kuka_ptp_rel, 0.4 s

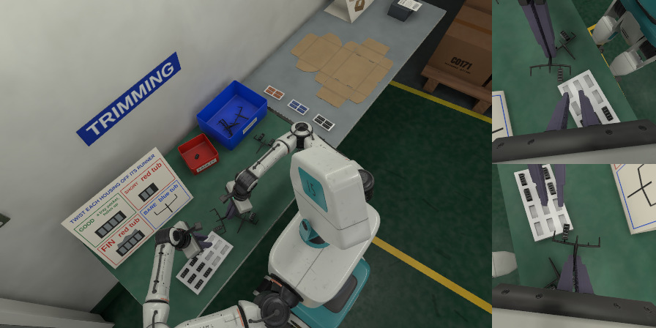R joints 75 21 -80 111 71 -80 23, 403 45 854, 14 32 -94, 91 -41 0, 5. L joints 109 57 -115 110 118 -68 117, 395 187 879, -14 -36 -92, -96 29 3, 23. Torso joints 303. Base. Camera 22 319 2141, 33 -34 -88, -77 -63 -4

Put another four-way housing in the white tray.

R: GRIP(0.0)
L: PTP_REL {A1 -3.85, A2 -8.02, A3 3.98, A4 -5.59, A5 4.11, A6 0.75, A7 -5.55}
